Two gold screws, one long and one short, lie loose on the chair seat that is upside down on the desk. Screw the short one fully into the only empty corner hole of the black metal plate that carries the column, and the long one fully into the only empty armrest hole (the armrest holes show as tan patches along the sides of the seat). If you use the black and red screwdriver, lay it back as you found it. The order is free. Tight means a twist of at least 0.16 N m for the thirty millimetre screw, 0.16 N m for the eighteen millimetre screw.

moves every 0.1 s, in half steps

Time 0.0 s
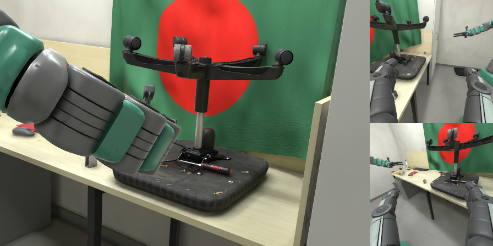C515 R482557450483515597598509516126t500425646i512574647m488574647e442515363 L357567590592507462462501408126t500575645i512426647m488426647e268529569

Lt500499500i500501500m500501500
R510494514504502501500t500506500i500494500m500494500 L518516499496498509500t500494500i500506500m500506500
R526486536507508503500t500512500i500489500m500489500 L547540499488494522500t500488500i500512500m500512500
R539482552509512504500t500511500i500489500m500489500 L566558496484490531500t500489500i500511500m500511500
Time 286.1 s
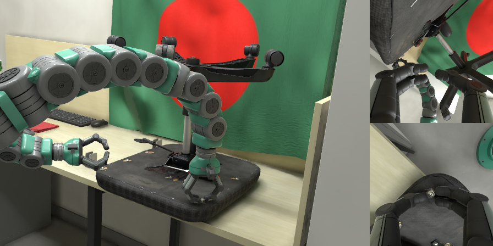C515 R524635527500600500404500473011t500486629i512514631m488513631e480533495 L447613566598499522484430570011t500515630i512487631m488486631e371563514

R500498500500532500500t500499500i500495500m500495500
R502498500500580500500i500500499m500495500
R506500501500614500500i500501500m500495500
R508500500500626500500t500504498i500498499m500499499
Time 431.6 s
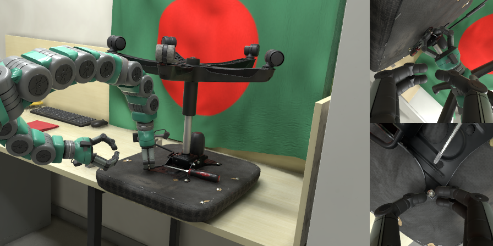C515 R478633588511599508526505404015t500484629i512515631m488515631e441538532 L454612563589513544473437573012t500515629i512486630m488486630e377546509

R505500495488384489500
R505500495488380489500
R505500497488380489500
R507500497488380489500
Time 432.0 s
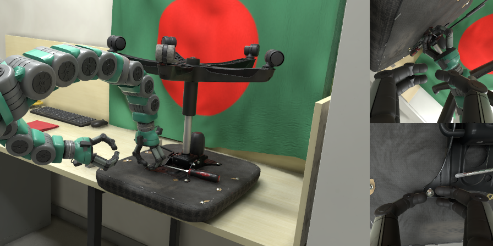C515 R479633587511599509584495447015t500484629i512515631m488515631e442537532 L454612563589513544473437573012t500515629i512486630m488486630e377546509

R506500499488380489500
R506500501488380489500
R506498503486380489500
R506500503486380489500
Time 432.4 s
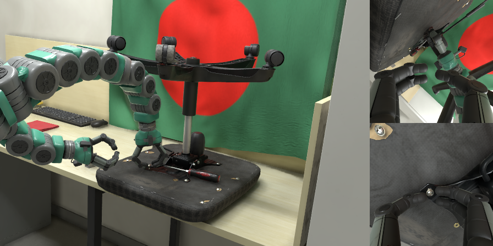C515 R480633587511599509595487529015t500484629i512515631m488515631e443537532 L454612563589513544473437573012t500515629i512486630m488486630e377546509

R506500503486380489500
R505498505488378489500
R503498507487374491500
R501498506486374489500
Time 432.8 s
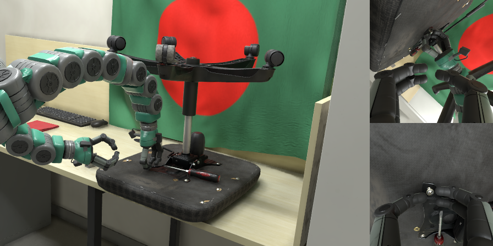C515 R481633588511599509538488592015t500484629i512515631m488515631e444538532 L454612563589513544473437573012t500515629i512486630m488486630e377546509

R499500506486374489500
R499498506486374489500
R497500506486374489500
R495500505488374489500
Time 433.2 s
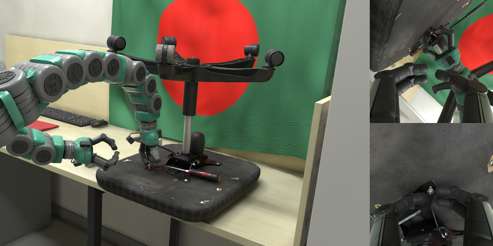C515 R481633589511599509442499582015t500484629i512515631m488515631e444538533 L454612563589513544473437573012t500515629i512486630m488486630e377546509

R495500503488374489500
R496500501486374489500
R494500501486374489500
R492502500486374489500
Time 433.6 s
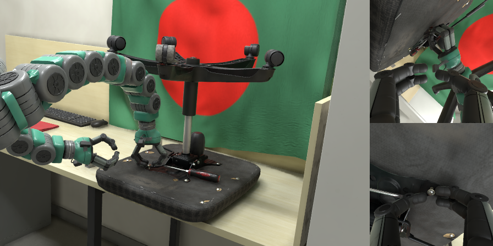C515 R480633590511599509401510506015t500484629i512515631m488515631e444539533 L454612563589513544473437573012t500515629i512486630m488486630e377546509

R494500497488374489500t500505500i500495500m500495500
R493500497488374489500
R499500496490398490500t500505500i500495500m500495500
R498502500493446495500t500504500i500495500m500495500
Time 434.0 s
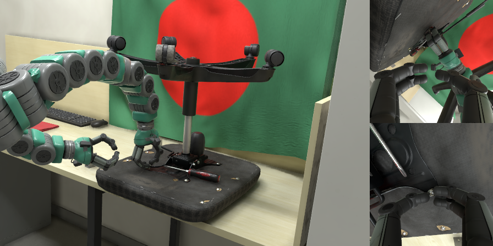C515 R479633589511599509426514434005t500489629i512511631m488510631e444538531 L454612563589513544473437573012t500515629i512486630m488486630e377547509

R502502500500506500500t500500501i500500499m500495500
R504502503507568507500t500498500i500500499m500495500
R504502503512608511500t500500499i500497498m500500499
R506500503514624511500t500503498i500495498m500500498
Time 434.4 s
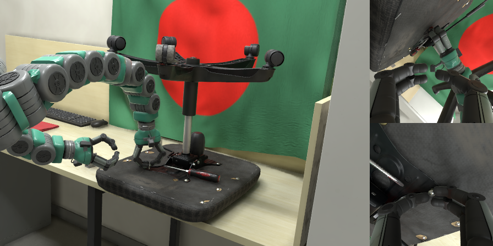C515 R479633589510599509406513469004t500488629i512511630m488506630e444539532 L454612563589513544473437573012t500515629i512486630m488486630e377546509

R506498503514626511500m500500499
R508500502512626511500i500496499
R506500499512626511500
R509502496514626511500
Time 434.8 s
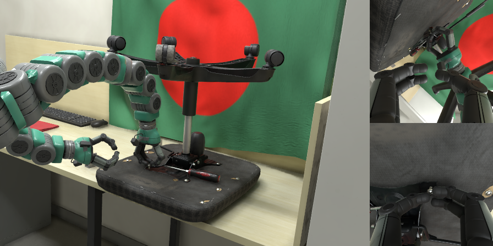C515 R480632590511599509423503563001t500489629i512510629m488506629e444539533 L454612563589513544473437573012t500515629i512486630m488486630e377546509

R507502495514626511500
R505502493514626511500
R503502493512626511500
R502502492514626511500
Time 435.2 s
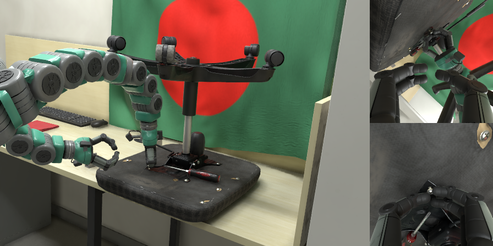C515 R481632588510599509489492599001t500490629i512510630m488506629e444538532 L454612563589513544473437573012t500515629i512486630m488486630e377547509

R501502494514626511500
R499502494514626511500
R497502495512624511500
R496502497512622511500
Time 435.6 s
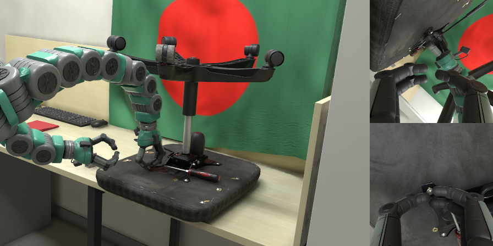C515 R481633587510599509578487562001t500490628i512510631m488506629e444537532 L454612563589513544473437573012t500515629i512486630m488486630e377547509

R496502499512622511500
R496502499513620509500
R494502501513620509500
R495502505514620511500
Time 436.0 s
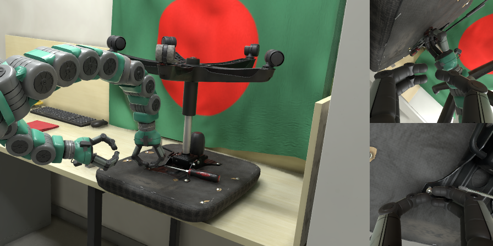C515 R480633586510599508598491481001t500490628i512509631m488506629e443536531 L454612563589513544473437573012t500515629i512486630m488486630e377547509

R495502507514620511500
R497502507513620509500
R498502510513620509500
R500502510512622511500
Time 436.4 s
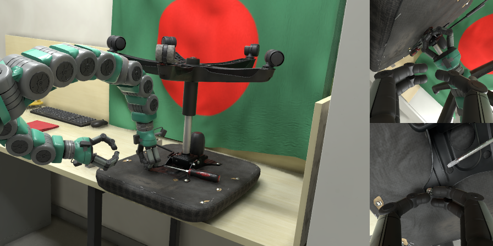C515 R478633587511599509551502414001t500490628i512510630m488506629e441537532 L454612563589513544473437573012t500515629i512486630m488486630e377547509

R502500511512618511500
R505500507509578506500t500500501i500499500m500502500
R506500503504522501500t500496501i500502501m500506501
R508500500495454495500t500494501i500505501m500508501
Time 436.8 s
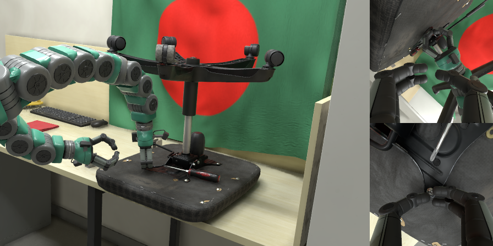C515 R478633587511599509510508401003t500490629i512510630m488508630e440538532 L454612563589513544473437573012t500515629i512486630m488486630e377547509

R509500498489404492500t500494501m500507501
R505502497488382489500t500496500
R505500495488380489500t500498500
R504500499488380489500
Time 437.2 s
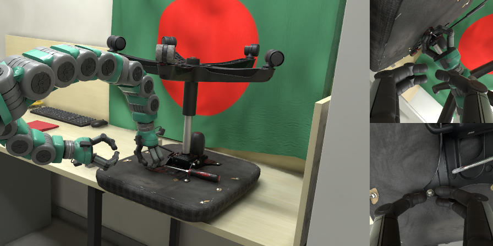C515 R479633587511599509581496441015t500483629i512515631m488515631e442537532 L454612563589513544473437573012t500515629i512486630m488486630e377547509

R507500497488380489500t500501500
R506500499488380489500t500501500
R506498501486380489500
R506500503486380489500
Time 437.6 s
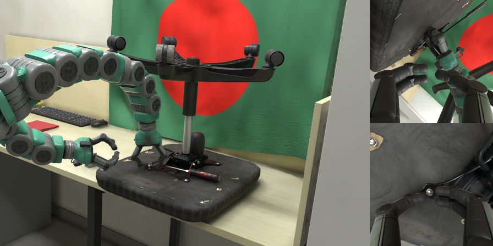C515 R480633587511599509597487523014t500484629i512515631m488515631e443537531 L454612563589513544473437573012t500515629i512486630m488486630e377547509

R505500505488380489500
R506500503487380491500
R503498505486376489500
R503498507486374489500
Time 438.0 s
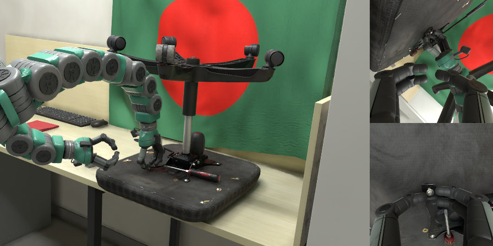C515 R481633588511599509545487589014t500484629i512515631m488515631e444538532 L454612563589513544473437573012t500515629i512486630m488486630e377547509

R501498506486374489500
R499500506488374489500
R497500506488374489500
R497498504486374489500
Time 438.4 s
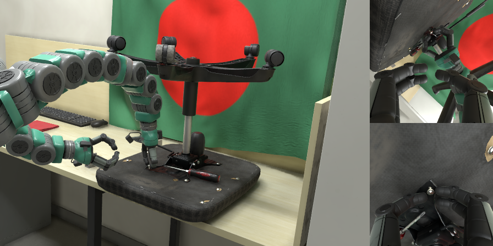C515 R481633589511599509458496591014t500484629i512515631m488515631e444538532 L454612563589513544473437573012t500515629i512486630m488486630e377547509

R495498503486374489500
R495500503486374489500
R495502503486374489500
R494502501486374489500
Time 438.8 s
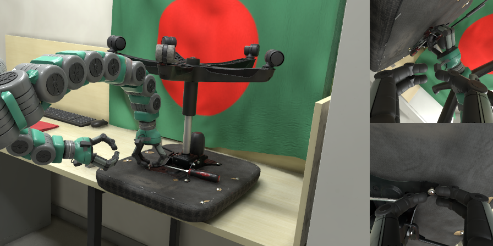C515 R480633590511599508403508525014t500484629i512515631m488515631e444539533 L454612563589513544473437573012t500515629i512486630m488486630e377547509

R494500501488374489500
R494500497488374489500
R493502497486374489500
R497502495489404492500
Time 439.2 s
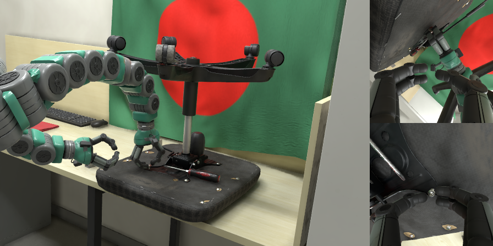C515 R479633589511599509421514441014t500484629i512515631m488515631e444538532 L454612563589513544473437573012t500515629i512486630m488486630e377547509

R498500500494452497500
hold
R500500500
Ri500499500m500499500
Rt500505500i500495500m500495500
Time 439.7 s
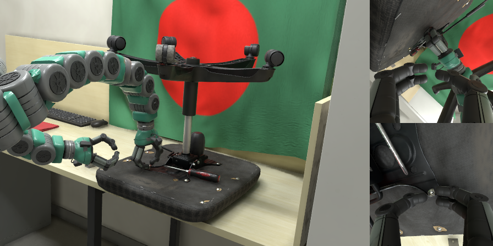C515 R479633589510599509428514432014t500484629i512515631m488515631e444539532 L454612563589513544473437573012t500515629i512486630m488486630e377547509

R500502500500504498500
R500502500504534501500i500495500m500495500
R502500502509580506500t500503500i500499500m500495500
R504500503512612511500t500498500m500495500
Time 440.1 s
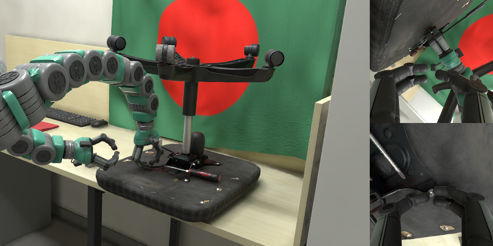C515 R479633589511599509413514453005t500488629i512511631m488509631e444538532 L454612563589513544473437573012t500515629i512486630m488486630e377547509

R506500503514624511500t500499500i500499499m500497500
R506500501514626511500t500502499i500496498m500499499
R508500500514626511500m500500498
R509500498514626511500i500496499m500499499
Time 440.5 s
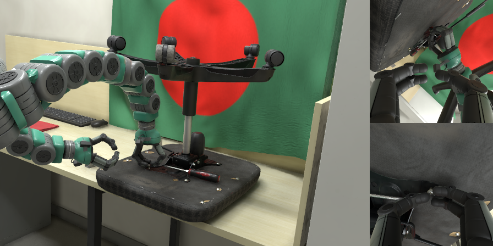C515 R480633589511599509408507539002t500489629i512510630m488506630e444538533 L454612563589513544473437573012t500515629i512486630m488486630e377547509

R507502497514626511500t500502499i500496499
R505502495514626511500
R505502495514626511500
R503502493514626511500t500502499
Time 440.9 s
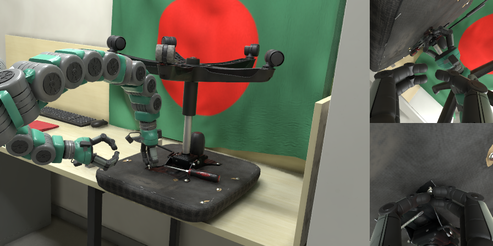C515 R481633589511599509472495596001t500489629i512509630m488505630e444538533 L454612563589513544473437573012t500515629i512486630m488486630e377547509

R502504492514626511500
R501504494514626511500
R499504494514626511500
R497504495515624509500
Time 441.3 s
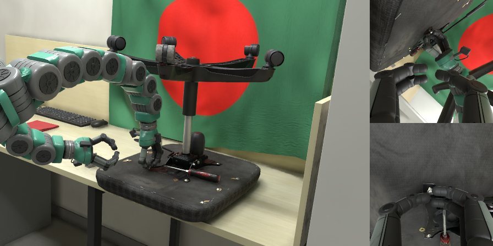C515 R481633587511599509557487581001t500490628i512509631m488505630e444537532 L454612563589513544473437573012t500515629i512486630m488486630e377547509

R496504497513622509500
R496504497512622511500
R496504499514620511500
R496504501515620509500
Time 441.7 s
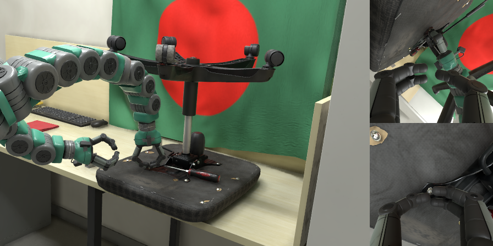C515 R480633586511599509599488509001t500489628i512509631m488505630e443536531 L454612563589513544473437573012t500515629i512486630m488486630e377547509

R495504503515620509500
R495502503512620511500
R497502506514620511500
R498502508515622509500
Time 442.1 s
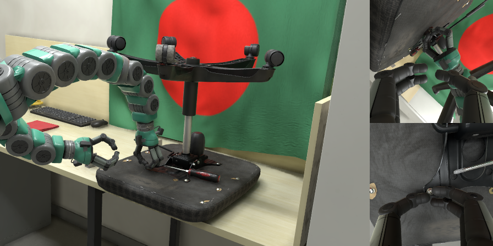C515 R478633587511599509572498431001t500489629i512509631m488505630e441536532 L454612563589513544473437573012t500515629i512486630m488486630e377547509

R498502508515624509500
R500502508513610509500
R503502505507566505500t500500499i500500499m500503500
R504502503502508500500t500497500i500504500m500507501
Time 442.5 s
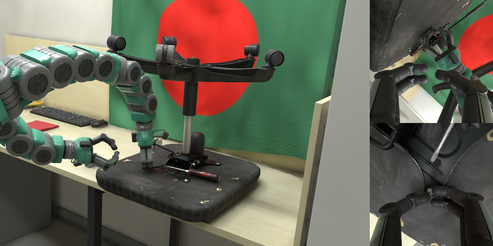C515 R478633588511599508510507401002t500489629i512509630m488506630e440537532 L454612563589513544473437573012t500515629i512486630m488486630e377547509

R506502499495444495500t500495501i500506501m500509501
R507500497489398492500t500495501i500506501
R507500495486380489500
R505500497486380489500t500498500i500501500
